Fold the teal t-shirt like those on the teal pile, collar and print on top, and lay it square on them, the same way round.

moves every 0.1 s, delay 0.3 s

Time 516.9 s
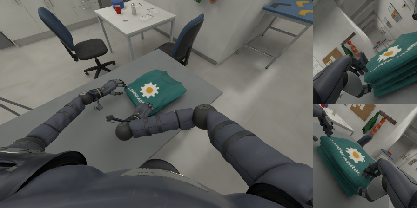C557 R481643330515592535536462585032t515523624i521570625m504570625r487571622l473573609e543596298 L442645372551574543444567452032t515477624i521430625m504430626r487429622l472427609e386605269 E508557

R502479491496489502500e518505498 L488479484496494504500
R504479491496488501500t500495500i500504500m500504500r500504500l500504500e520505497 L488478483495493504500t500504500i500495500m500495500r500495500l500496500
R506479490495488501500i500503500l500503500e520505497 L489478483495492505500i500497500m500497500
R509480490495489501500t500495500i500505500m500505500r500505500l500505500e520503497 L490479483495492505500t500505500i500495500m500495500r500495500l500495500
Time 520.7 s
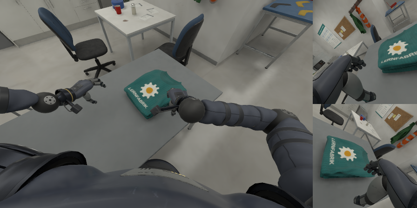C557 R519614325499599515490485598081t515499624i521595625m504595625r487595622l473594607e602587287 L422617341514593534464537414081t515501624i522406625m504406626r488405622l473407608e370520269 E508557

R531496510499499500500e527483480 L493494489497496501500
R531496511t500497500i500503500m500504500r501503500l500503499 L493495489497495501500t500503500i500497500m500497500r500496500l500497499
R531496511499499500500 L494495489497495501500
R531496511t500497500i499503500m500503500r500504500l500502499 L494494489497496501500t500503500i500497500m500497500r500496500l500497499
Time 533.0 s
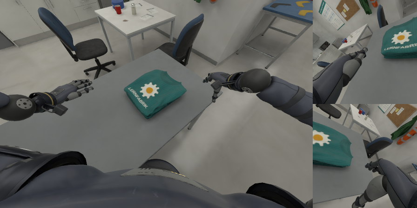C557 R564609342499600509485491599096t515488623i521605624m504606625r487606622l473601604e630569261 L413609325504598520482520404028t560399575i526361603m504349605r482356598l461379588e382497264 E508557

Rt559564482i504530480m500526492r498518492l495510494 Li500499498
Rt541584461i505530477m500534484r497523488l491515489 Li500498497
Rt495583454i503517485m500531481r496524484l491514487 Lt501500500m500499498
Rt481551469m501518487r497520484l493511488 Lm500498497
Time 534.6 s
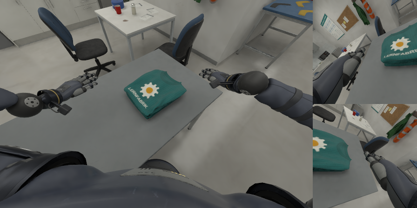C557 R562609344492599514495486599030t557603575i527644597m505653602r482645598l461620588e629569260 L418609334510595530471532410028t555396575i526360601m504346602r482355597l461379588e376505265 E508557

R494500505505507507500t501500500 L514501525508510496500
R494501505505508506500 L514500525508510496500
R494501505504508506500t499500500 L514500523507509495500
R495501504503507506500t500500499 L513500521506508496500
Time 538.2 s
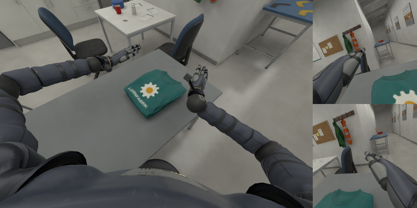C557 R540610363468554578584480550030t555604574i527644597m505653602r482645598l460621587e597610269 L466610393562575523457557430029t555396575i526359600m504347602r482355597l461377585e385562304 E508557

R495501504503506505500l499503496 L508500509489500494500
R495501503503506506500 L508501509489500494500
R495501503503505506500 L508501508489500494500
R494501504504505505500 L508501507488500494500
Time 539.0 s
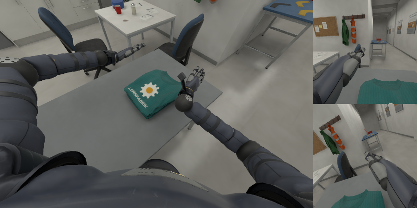C557 R535610367474541587594489533030t555604574i527644597m505653602r482645598l460620588e584616271 L474610399575567499465538414029t555396575i526359600m504347602r482355597l461377585e398557316 E508557

R495501503503505505500 L506502506486499493500
R495501504503505504500 L506501506485499493500
R495501504503505504500 L505502505485499492500
R495500504503505505500 L504502504485499491500
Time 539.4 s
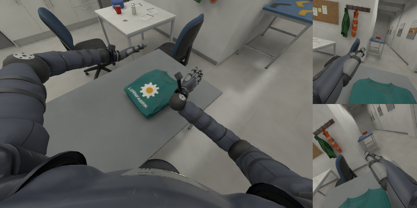C557 R533610368478536591597495526030t555604574i527644597m505653602r482645598l460621588e580617272 L477610401581558488468526409029t555396575i526359600m504347602r482355597l461377585e404558319 E508557

R495500503503505505500 L503502504485499491500
R495500503503505504500 L503502503486499492500
R497501502502504503500 L503501502488499494500
R498501502501503502500 L502502501491499495500
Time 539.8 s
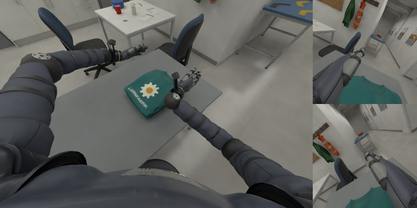C557 R531611370483530594598501517030t555604574i527644597m505653602r482645598l460621588e573618273 L479610403588541477472506404029t555396575i526359600m504347602r482355597l461377585e412562323 E508557

R499500501501502502500 L501501501494499497500
hold
hold
hold
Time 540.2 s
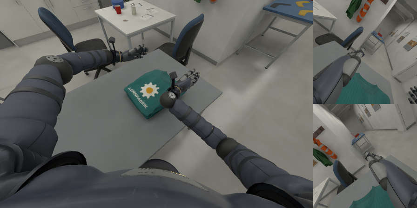C557 R530611372487527595599505512030t555604574i527644597m505653602r482645598l460621588e569619274 L480611404592529472473493404029t555396575i526359600m504347602r482355597l461377585e416564324 E508557

R500501500 L500500500
R500504500e502504501 L500504500e500505500
R499511500e502510501 L500511500e500512500
R500517500e501517501 L500518500e500518500
R500522500e500521499 L500522500e501522500
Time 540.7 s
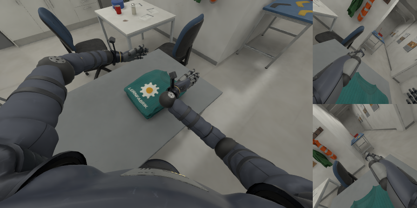C557 R530611372487526596599505512030t555604574i527644597m505653602r482645598l460621588e569619274 L480611404592529472473492404029t555396575i526359600m504347602r482355597l461377585e417564324 E508557

R500525500e500522498 L500526500e503525500
R500523500e500521499 L500523500e502523500
R500521500e500521500 L500521499e500521500
R500520500e500521500 L500520500e500520500
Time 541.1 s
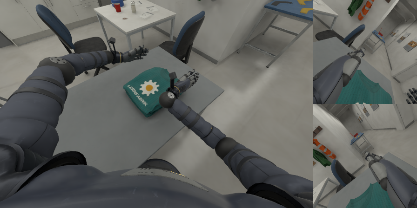C557 R530612372487526596599505512030t555604574i527644597m505653602r482645598l460621588e569619274 L480612404592529472473492404029t555396575i526359600m504347602r482355597l461377585e417565324 E508557

R500521500e500521500 L500521500e501521500
R500521499e500521500 L500521500i500498497e501521500
R500521499e500521500 L500521499e500521500
R500520500e500521500 L500520500e500521500
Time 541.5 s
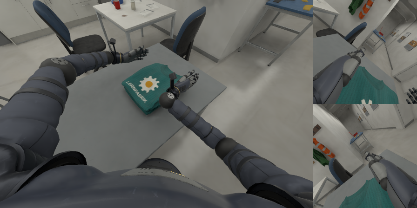C557 R530612372487526596599505512030t555604574i527644597m505653602r482645598l460621588e569618274 L480612404592529472473492404029t555396575i526359600m504347602r482355597l461377585e417564324 E508557

R500520500e500521500 L500519500e500521500
R500520500e500521500 L500520500e500521500
R500520500e501521500 L500521500e500521500
R500521500e501521500 L500521500e500521500
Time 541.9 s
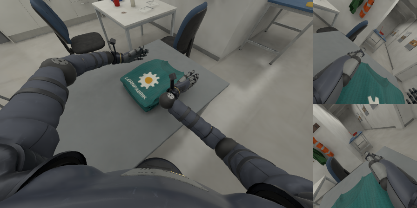C557 R530612372487526596599505512030t555604574i527644597m505653602r482645598l460621587e569618274 L480612404592529472473492404028t555396575i526359601m504347602r482355597l461377585e417565324 E508557

R500520500l500500499e501521500 L500520499e500521500
R500517500e500520501 L500517499e498518500
R500511500l500500499e501517502 L500511500e497513500
Rl500503496
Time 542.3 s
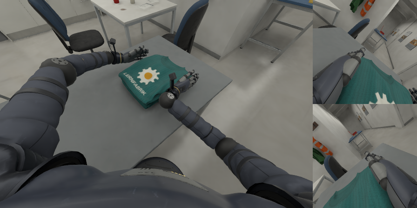C557 R530612372487526596599505512030t555604574i527644597m505653602r482645598l460621588e569619274 L480612404592529472473492404028t555396575i526359601m504347602r482355597l461377585e417566324 E508557

hold
hold
hold
hold
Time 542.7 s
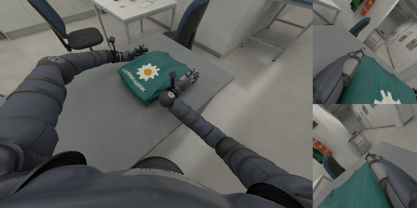C557 R530610372487526596599506512030t555604574i527644597m505653602r482645598l461620589e569618274 L480610404592529472473492404028t555396575i526359601m504347602r482355597l461377585e416564323 E508557

R500501500
L501501499
R499500501 L501500498
R498500502l499502497 L502500497
R497500503500499500500 L502500497500500499500
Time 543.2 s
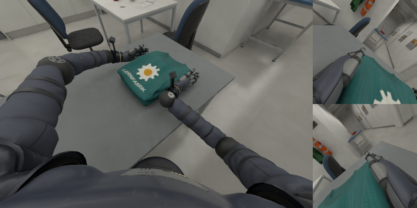C557 R530611372487526596599505512030t555604574i527644597m505653602r482645598l461621588e569618274 L480611404592529472473492404028t555396575i526359601m504347602r482355597l461377585e416564324 E508557

R497500503 L503500497500501499500
R497500504 L503500496
R496500504 L503500496
R496500504 L503500496
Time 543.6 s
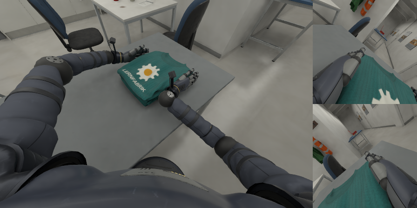C557 R529611373487527595599505512030t555604574i527644597m505653602r482645598l461620589e569618275 L481611403592528472473492404028t555396575i526359601m504347602r482355597l461377585e415564323 E508557

R496500503500499500500 L503500496
R497501503 L503500496500501500500
R497501504 L503500496
R496500504 L504500496
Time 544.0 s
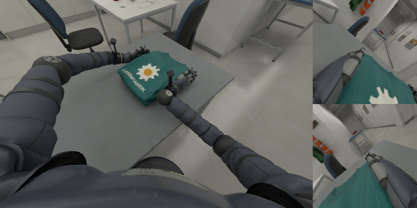C557 R527611374486526595599505513030t555604574i527644597m505653602r482645598l461620589e567618276 L483611401592528471472493404028t555396575i526359601m504347602r482355597l461377585e414564323 E508557

R496500504500499500500 L503500496
R496500503 L503500495499501500500
R497500503 L503500496
R497500504 L504501496
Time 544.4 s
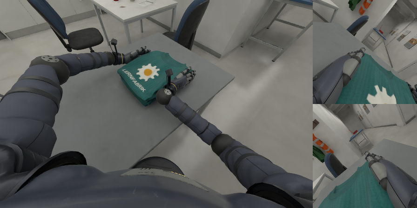C557 R525611376485527595599505514030t555604574i527644597m505653602r482645598l461620589e565617277 L484611400591528471472492404028t555396575i526359601m504347602r482355597l461377585e413563322 E508557

R496500504 L503500496
R496500504500499500500 L503500496
R497500504 L503500495500501500500
R497500503 L504500495
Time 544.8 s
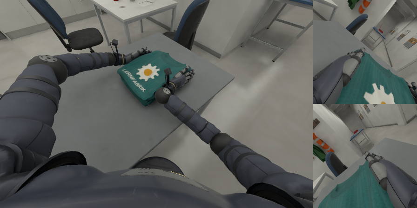C557 R524611378485527595599505514030t555604574i527644597m505653602r482645598l461620588e564617278 L485611398591528470471492405029t555396575i526359601m504347602r482355597l461377585e412562322 E508557

R497500503 L504500496m501501501
R497500503 L504500496r501501501
R497500502
R498500502501499500500l500502497 L503499497m501503503r501502502
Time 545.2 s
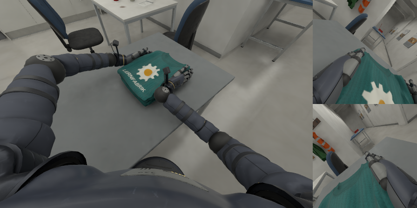C557 R522611379484527595599505515030t555604574i527644597m505653602r482646596l461621588e562616279 L486611396591528470471491405029t555396575i526359600m504345600r482354596l461377585e411562322 E508557

Rr501497503l500502497 Lm500503504
R500500500500500500500r501496504l500502497 L500500500500500500500m500504505
Rr501496505l499502496 L500500501500501500500r502503503
Rr501497504 Lm500504505
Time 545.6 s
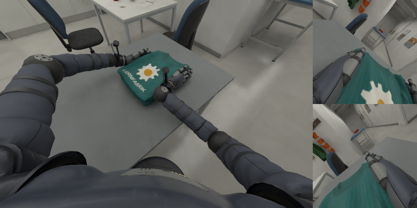C557 R522611380484526595599505515030t555604574i527644597m505653602r482647595l461621587e562616280 L487611396591528470471492405030t555396575i526359600m505344599r481354596l461377585e410562322 E508557

Rl499502497 Lm500504504r502502502
Rr501496505l500499500 Lr502501502
hold
Rr502495505l500501498
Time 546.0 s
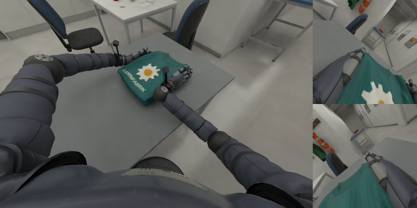C557 R522611380485527595599505514030t555604574i527644597m505653602r482646596l460622587e562616280 L486611396591528470471492405029t555396575i526359600m504346602r482356597l461377585e410561322 E508557

Rr502496504
Rr502496505l500503496 L502500498
hold
Rl499503496 Lm500503504
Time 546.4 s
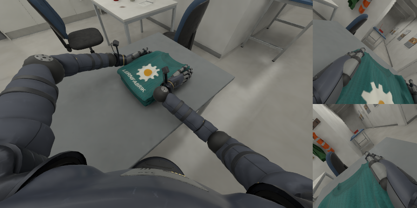C557 R522611380485527595599505514030t555604574i527644597m505653602r482645597l461620589e562616280 L486611397591528470472492404029t555396575i526359600m504347602r482355598l461377585e410561322 E508557

Rr501495505l499503495
Rl499503497
hold
Rl500502497
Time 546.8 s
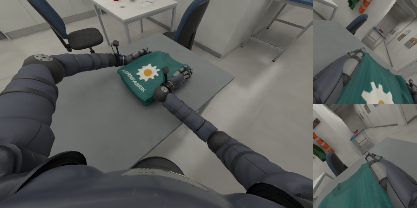C557 R522611380485527595599505514030t555604574i527644597m505653602r482646597l461621588e562616280 L486611396591528470472492404029t555396575i526359600m504346601r482355598l461377585e410561322 E508557

Lm500504504r501501501
Rr501495506l500499500
Rl500499501
hold
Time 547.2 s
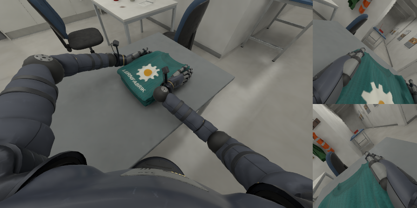C557 R522611380485527595599505514030t555604574i527644597m505653602r482646596l460624584e562616280 L486611396591528470472492404029t555396575i526359600m504346602r482355598l461377585e410561322 E508557

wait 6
Lr501502502
Rr502494505
hold
Rr502494506
Rr501495505 Lm500503503
hold
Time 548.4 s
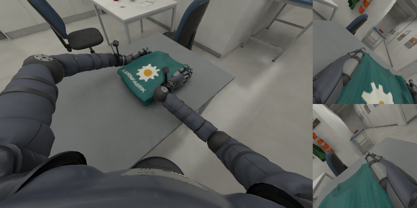C557 R522611380485527595599505514030t555604574i527644597m505653602r482645597l460623585e562616280 L486611396591528471472492404029t555396575i526359600m504347602r482355598l461377585e410561322 E508557

Rr501495506 Lr502501501
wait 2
Rr502494507
R499499499 L502500499500502499500
R501499498 L501500500r501501502
R503500496r502494507 L499500501m500503504
R504500494 L498500501
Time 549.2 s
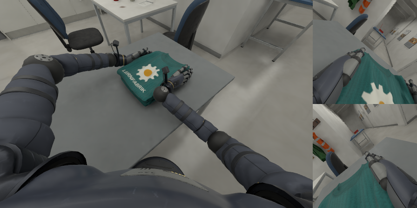C557 R522611380485527595599505514030t555604574i527644597m505653602r482645597l460623585e562616280 L486611396591528470472492404029t555396575i526359600m504347602r483355597l461377585e410562322 E508557

R506500492r501495505 L496500502
R508499491500499500500r500495504 L495500504i500500499m499501502
R509500490r499502498 L494500505m499500501
R509500490r499506493 L494500505i500500499m499499498r500500499
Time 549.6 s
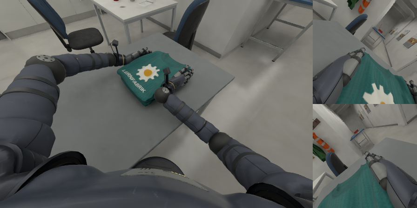C557 R524611378485527595599505515030t555604574i527644597m505653602r484641602l460623585e564617278 L486611397591528469470492405028t555396575i526359600m505348604r483356598l461377585e411562322 E508557

R509500490r499506493 L493500505i501496495m500497497r499499499
R509500490 L493500505
R509501490 L494499504
R509500490 L494499505r500500499
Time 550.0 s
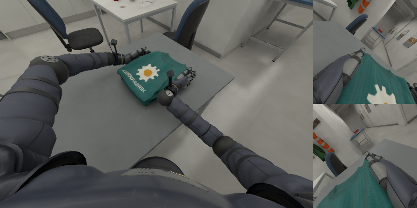C557 R527611374484527595599505515030t555604574i527644597m505653602r483641602l460623585e567618275 L483611399591528469470492405026t555396575i526361603m504349606r483356599l461377585e413563322 E508557

R508499491 L494500505i500497496m500498497r500500499
R507500492e510500495 L495500504r500500499
R505500493 L496500503m500498498
R504500495 L497500502
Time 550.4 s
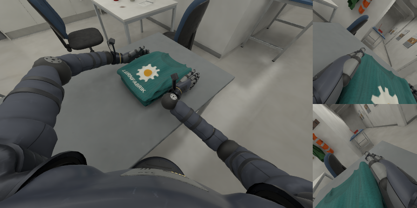C557 R531611369484527595599505515030t555604574i527644597m505653602r483644598l460623585e572620271 L480611401591528469470492405028t555396575i527360601m504347603r483355598l461377585e415565323 E508557

R503500497 L498500501
Lm500498498
Lm500499499
Lm500499499
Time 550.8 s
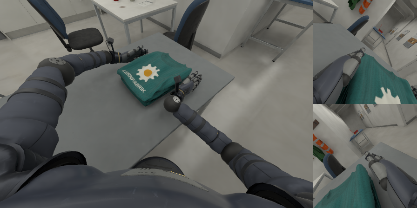C557 R533611367484527595599505515030t555604574i527644597m505653602r483644598l460623585e574620269 L479611402591528469470492405029t555396575i526360601m504346602r483355597l461377585e416565323 E508557

hold
R500499500 L500499500
R500495500e501495500 L500495500e501495501
R500488500e501488500 L500488500e501488501
R500481499e501481500 L500481500e501482500
R500477499e500479500 L500477499e500478500
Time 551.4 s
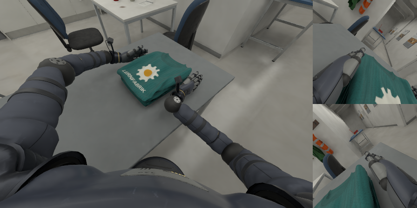C557 R533611367484527595599505515030t555604574i527644597m505653602r483644598l460623585e575620269 L478611403591528469470492405030t555396575i526360601m504345600r483355597l461377585e416565323 E508557

R500472500e500478501 L500473499e497474500
R500475500e500479501 L500475500e498476500
R500478500e500479500 L500478500e500479500
R500480500e500479499 L500479500e501480500
